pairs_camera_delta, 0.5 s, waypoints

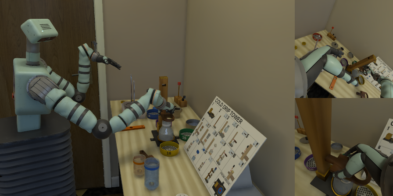R 101 82 1544, -11 60 80, 98 -7 19, 39, tips 12 4 104, 12 73 105, 5 38 53. L -198 -192 1682, 61 50 -61, -64 -15 -76, 81, tips 13 10 103, 18 -89 104, 3 -90 105. Base. Camera 1570, 0 -94 -35

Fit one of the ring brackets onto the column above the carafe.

R: position x=-3 y=-4 z=+11 grip=-15 thumb thumb_x=+0 thumb_y=+18 thumb_z=-1 index index_x=+2 index_y=-18 index_z=-2 middle middle_x=+0 middle_y=+0 middle_z=+0 | L: position x=+0 y=+0 z=+0 rotation rx=+0.0 ry=+0.0 rz=-0.1 | base forward=+0 left=+0 turn_left=+0.0
